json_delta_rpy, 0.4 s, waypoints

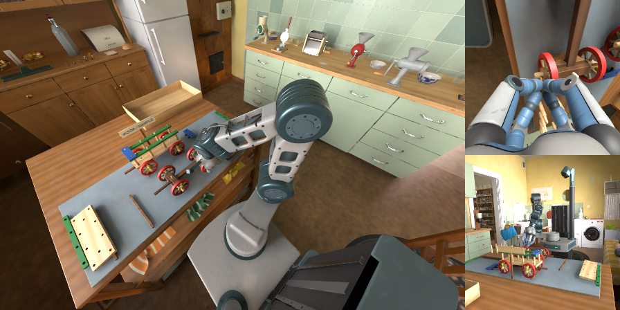R 392 -83 891, 35 -17 -92, 70 -60 38, 6, tips 0 -12 158, 12 0 157, 0 13 158, -14 0 157. Base. Camera -3 114 1490, 47 -40 -79, -65 -76 0

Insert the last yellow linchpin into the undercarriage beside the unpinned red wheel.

{"arm": {"position": {"x": 3.3, "y": 0.6, "z": -8.5}, "rotation": {"roll": -0.2, "pitch": 1.9, "yaw": 0.0}, "grip": 0.00, "thumb": {"thumb_x": 0.0, "thumb_y": 8.2, "thumb_z": -4.0}, "index": {"index_x": -12.8, "index_y": 0.0, "index_z": -6.7}, "middle": {"middle_x": 0.0, "middle_y": -12.5, "middle_z": -6.4}, "ring": {"ring_x": 10.8, "ring_y": 0.0, "ring_z": -5.8}}, "base": {"forward": 0.1, "left": 0.0, "turn_left": 0.1}}
